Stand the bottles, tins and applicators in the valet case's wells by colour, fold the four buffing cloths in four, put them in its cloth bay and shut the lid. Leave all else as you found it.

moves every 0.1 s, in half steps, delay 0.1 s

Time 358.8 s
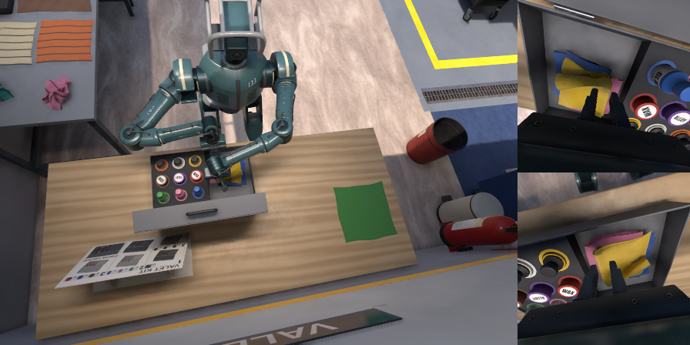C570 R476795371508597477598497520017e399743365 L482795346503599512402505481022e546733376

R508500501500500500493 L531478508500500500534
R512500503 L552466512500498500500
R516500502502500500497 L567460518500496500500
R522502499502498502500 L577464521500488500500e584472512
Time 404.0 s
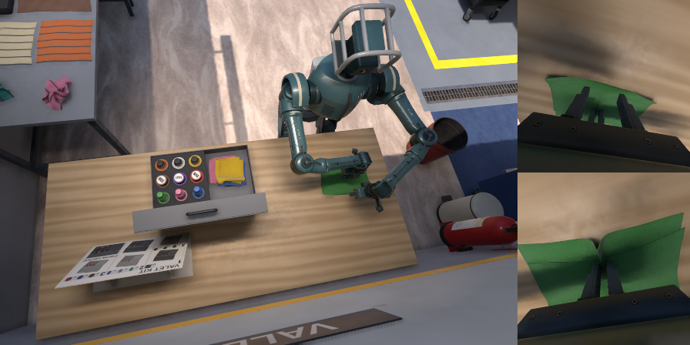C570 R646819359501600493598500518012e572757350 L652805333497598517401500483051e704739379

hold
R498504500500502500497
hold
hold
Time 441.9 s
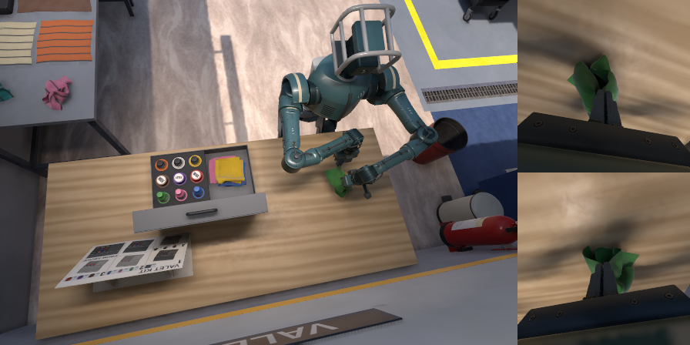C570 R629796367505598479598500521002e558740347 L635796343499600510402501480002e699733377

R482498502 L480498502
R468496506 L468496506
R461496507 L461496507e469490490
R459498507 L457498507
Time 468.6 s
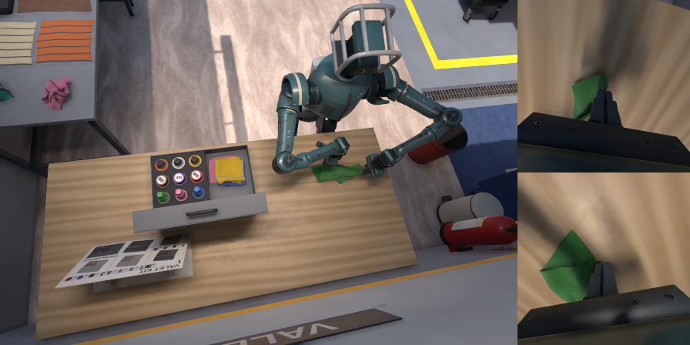C570 R619814378500600501518499598002e551750348 L671811364501600501517501401003e730731401

R500494500
R500500500500500500504
R500500500
hold
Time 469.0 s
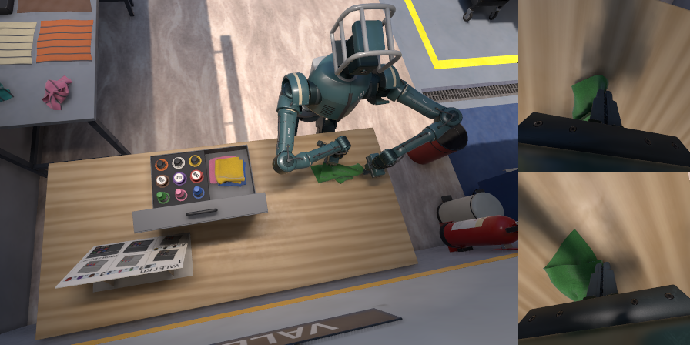C570 R619813378500600501518499598002e551750348 L671810364501600501517501401003e730731401

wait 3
R496484497498496500500 L498486504
R491466491498494500500 L497468506498500500500
R486446484496492500500 L497448510
R481434480496490500500 L496436515496500498500
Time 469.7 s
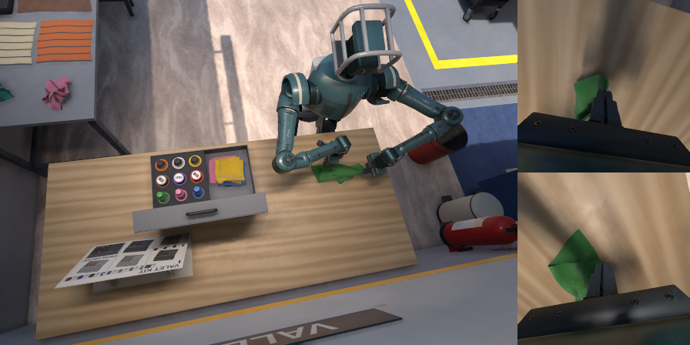C570 R618808377500600500515500599002e549745348 L670806365501600500517500401003e731728403

R479426478496488500500 L496430517496500498500e507462521
R479424478496488500500e470448506 L494428519496500498500e507464521
R479424478494488501500e473448507 L496428517496500500500e505466522
R481426478494488501500e471454508 L496430517496500500500
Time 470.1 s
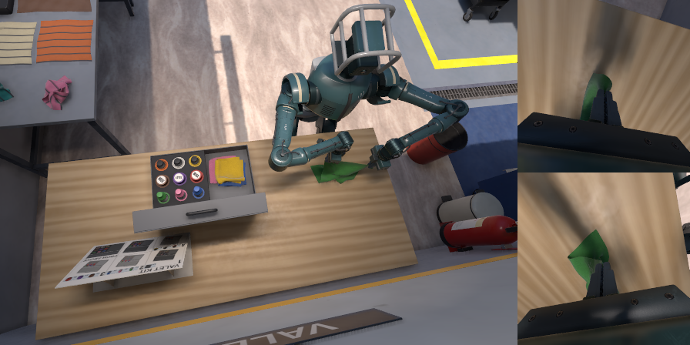C570 R614793372500600496507504600002e542735349 L669791369502600497517497401003e733721407

R481426480496488500500e473460509 L496428515496500498500
R483424480496488500500e479460511 L495428513496500498500
R486422482494488501500 L499426508496500498500
R488424483494488503500 L501426506496500498500
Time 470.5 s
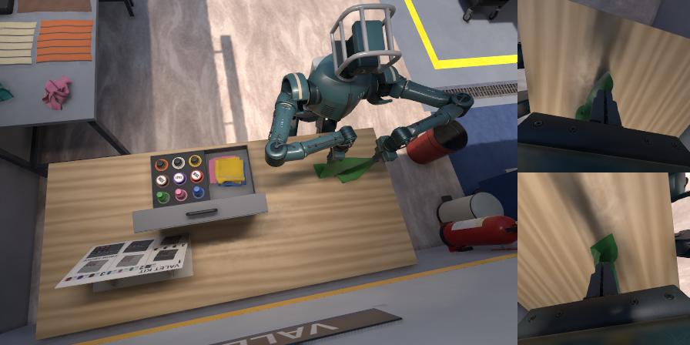C570 R611776368502600493498507600002e537727351 L668776371502600493516493402003e733714411

R490424485494488503500 L501424506496500498500
R490422485496488502500 L501424506496500498500
R490422485496488502500e492454515 L500426504496500498500e492468517
R490426485494490503500e486442522 L500428504496500498500
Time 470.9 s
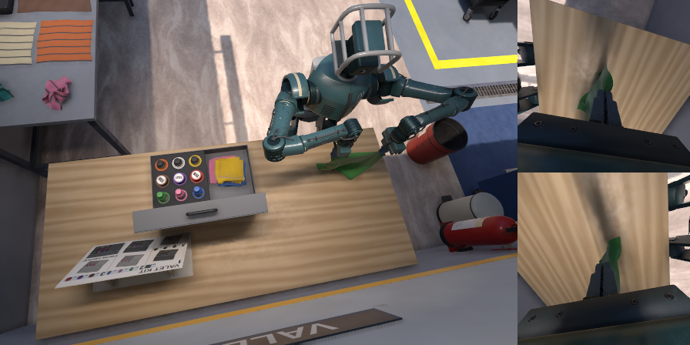C570 R609760365503599490489511599002e536718353 L668760373502599490516490402003e732708415

R490442487494492503500e492452519 L502442504
R491462491497494504500e495470513 L504462503498498498500
R493482493e500490504 L504482500
hold
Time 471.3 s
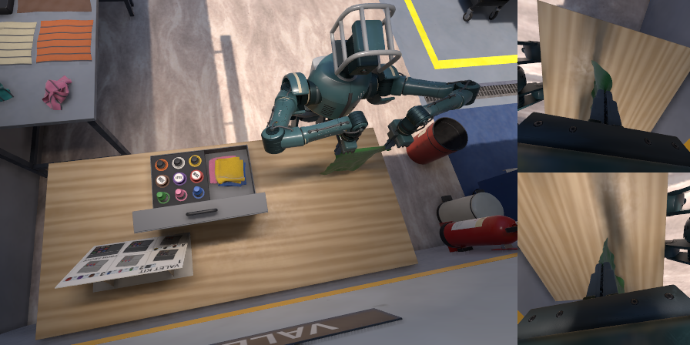C570 R608749363503599487483513598002e535711356 L667750373502599487516487402003e731704417

hold
hold
hold
hold
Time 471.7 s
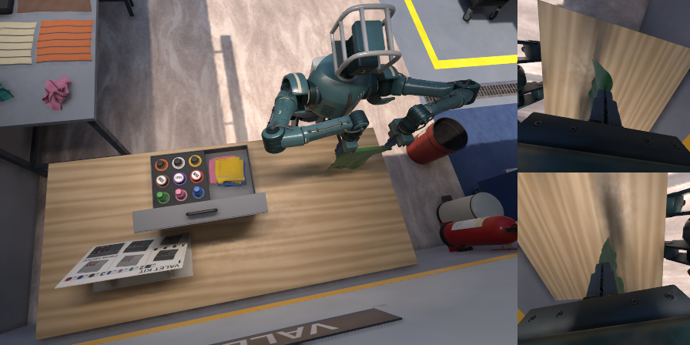C570 R608748363503599487483513598002e535712356 L667749373502599487516487402003e731704417

hold
hold
hold
hold
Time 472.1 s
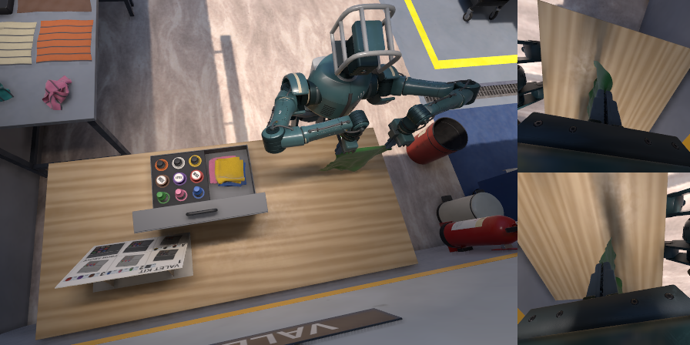C570 R608748363503599487483513598002e535712356 L667749373502599487516487402003e731704417

hold
hold
hold
hold
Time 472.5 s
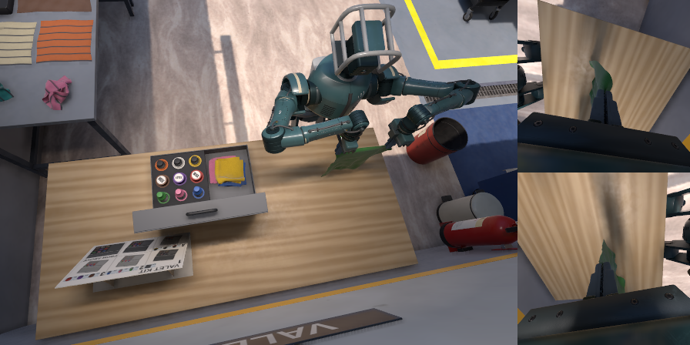C570 R608748363503599487483513598002e535712356 L667749373502599487516487402003e731704417

hold
hold
hold
hold
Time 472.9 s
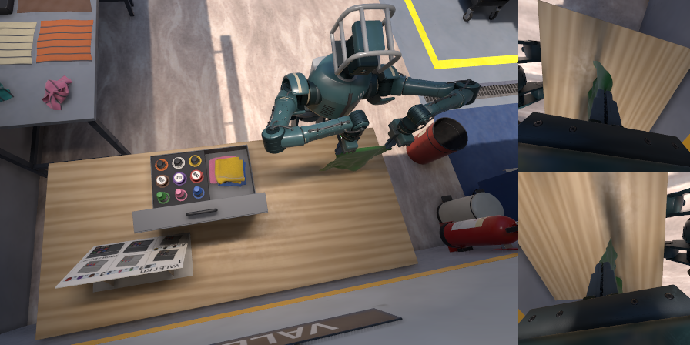C570 R608748363503599487483513598002e535712356 L667749373502599487516487402003e731704417

hold
hold
hold
hold
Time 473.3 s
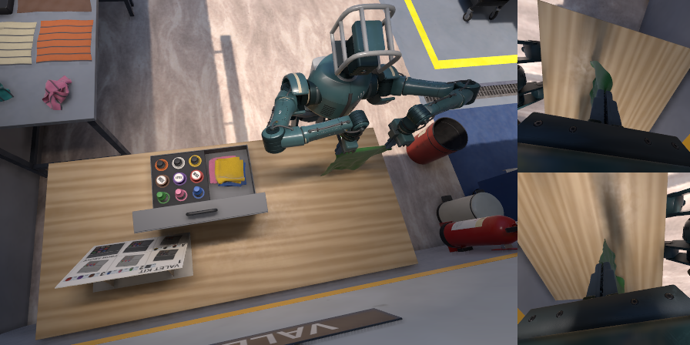C570 R608748363503599487483513598002e535712356 L667749373502599487516487402003e731704417

hold
hold
hold
hold
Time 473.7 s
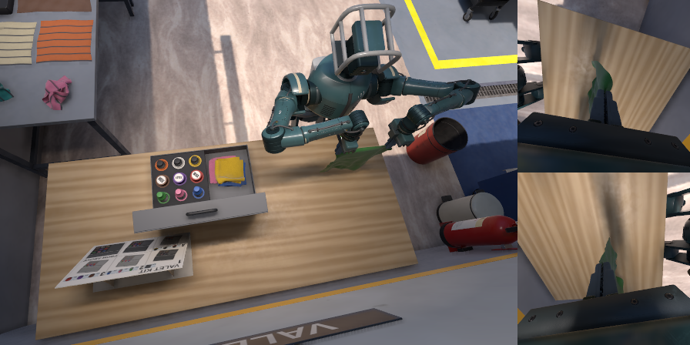C570 R608748363503599487483513598002e535712356 L667749373502599487516487402003e731704417

hold
hold
hold
hold
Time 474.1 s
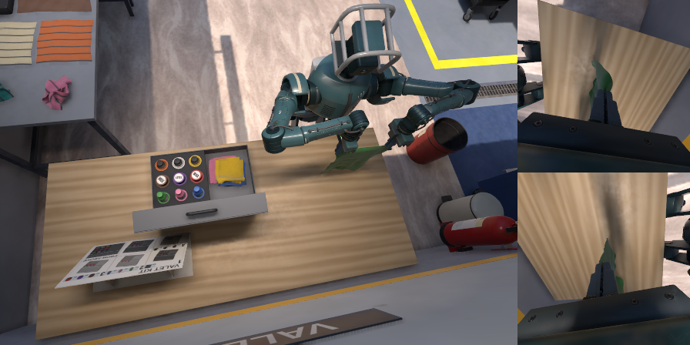C570 R608748363503599487483513598002e535712356 L667749373502599487516487402003e731704417

hold
R496506497 L506504499
R497514492500502504500 L505512493504500498500
R500524486502502504500 L506522485506500497500
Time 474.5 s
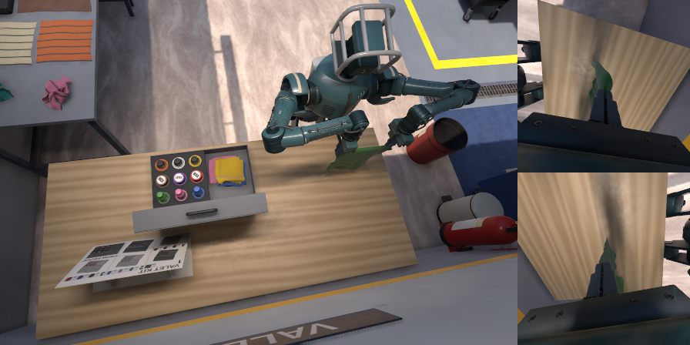C570 R608749363503599487483513598002e535712356 L667749373502599487516487402003e731705416

R505534475506500503500 L505532475508500499500
R506542469508500503500 L504540469508500499500
R508544465506502503500 L506544463506498499500
R507544461504502503500 L507542461506498499500
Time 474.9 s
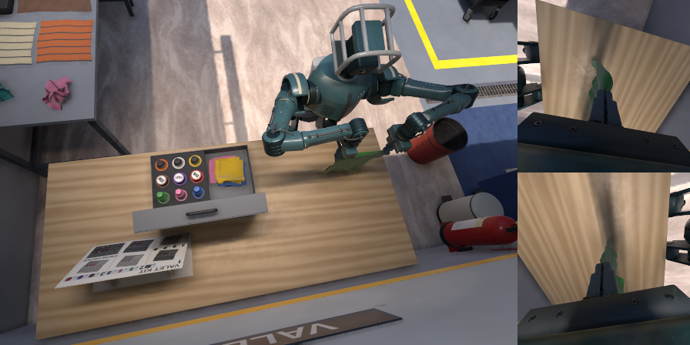C570 R610755358502600492483508598002e536717354 L667756368503600493516492402003e729708411

R507542459504500503500 L509540461506500501500
R505540459504500502500 L509540459
R505540459504500502500 L509540459504500500500
R505542457 L509540459504500500500e489512477
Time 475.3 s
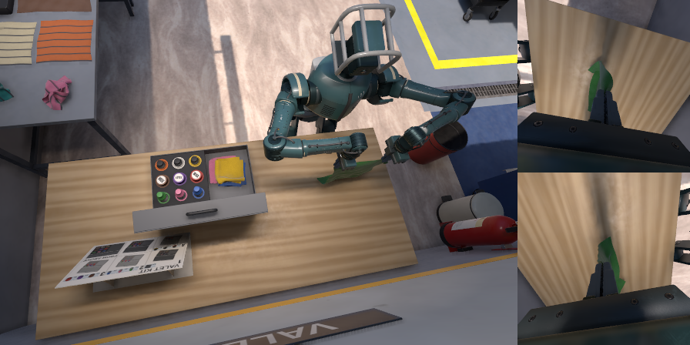C570 R611763350501600496482505598002e537723352 L668764360501600496516496401003e728712406

R507542459502500502500 L509540459504500500500
R505542459504502502500 L509540459504500500500
R505542459e511514495 L509542459
R505544459502500502500e511516495 L509542459502500500500
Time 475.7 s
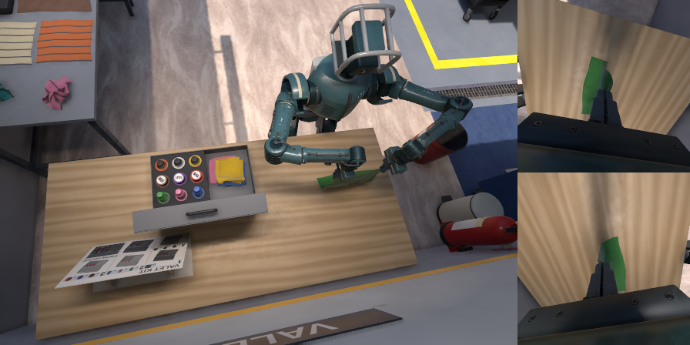C570 R613771342501600499483502598002e538727351 L670772352501600500516499401003e726715401

R505542459502500502500 L509542461502500500500
R505544461 L509544461
R506546463 L510546463502500500500
R504548467500500502500 L508546467
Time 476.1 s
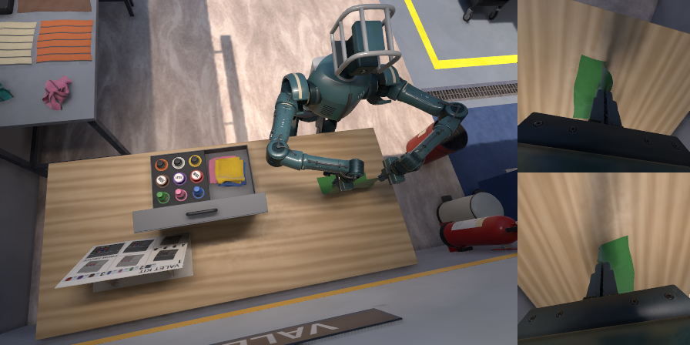C570 R614779334501600500482500598002e541731349 L671780344501600501516501401003e723719396

R503540475 L507538475
R500528482 L506526483
R499516490 L505514491
hold
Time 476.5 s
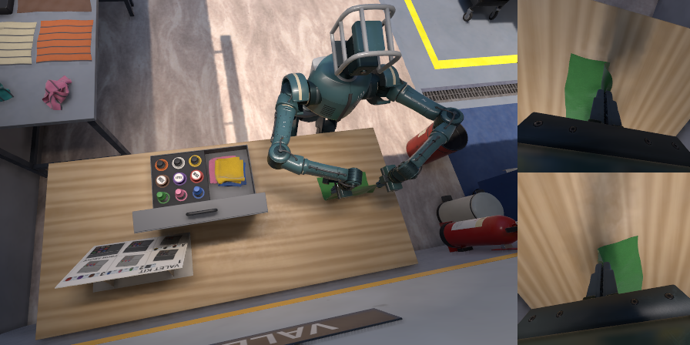C570 R615785329501600501482499598002e542734349 L672786340500600501516501401003e722722394

hold
hold
hold
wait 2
R499508506494502501500 L503510506496498497500
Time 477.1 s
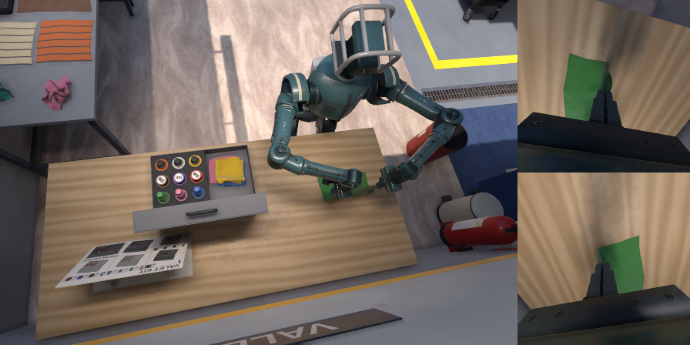C570 R615786329501600501482499598002e542734349 L672786339500600501516501401003e722722394

R498514516488502499500 L502516514490498497500e512496513
R497522525482500500500 L503522524483500496500e521498522
R498528531480500498500 L503526528479500496500e525500527
R498534534480500498500 L502532530479500496500
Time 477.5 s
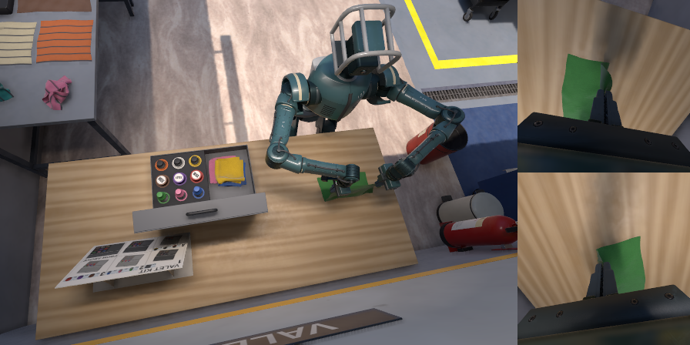C570 R615788333502600491482509598002e539735349 L672789343502600492516492402003e726722398

R498534534479500496500 L502534530481500496500
R498536531480502498500 L502536530481500496500
R498538531482502498500 L502538530481500496500
R498540531482500498500 L501538528481500496500
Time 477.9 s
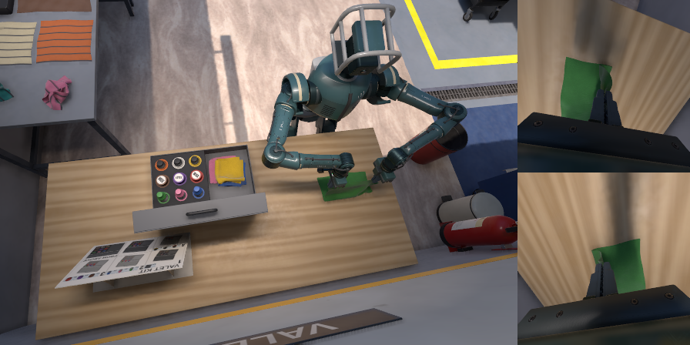C570 R615795340504597477483523596002e537737350 L671796349504597478516477404003e730724402

R497542529481500496500e506512499 L501540526481500496500
R497542527482500498500 L501542526481500496500
R497542527482500498500 L501542524481500496500
R497544525482502498500 L501542524483498496500
